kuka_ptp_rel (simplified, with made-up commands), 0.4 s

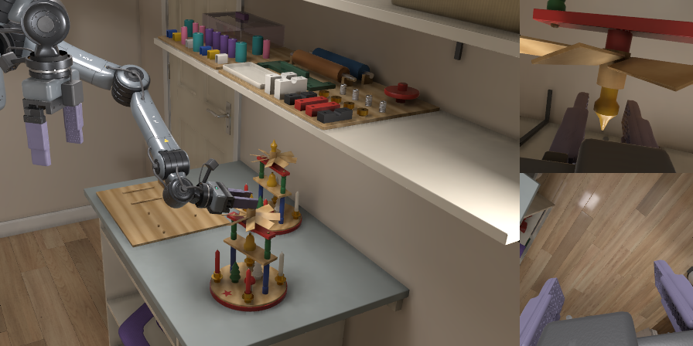R joints 141 -7 133 76 73 57 -147, 540 -374 662, 0 0 -100, 0 -100 0, 94. L joints 71 18 -112 61 -18 -76 -41, 728 240 296, 80 55 -24, -57 82 1, 36. Torso joints 768. Base. Camera 1068 -1207 1043, -19 89 -41, 97 23 4

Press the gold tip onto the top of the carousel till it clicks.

L: PTP_REL {A1 3.43, A2 5.25, A3 6.39, A4 9.53, A5 -5.28, A6 -3.91, A7 -2.24}
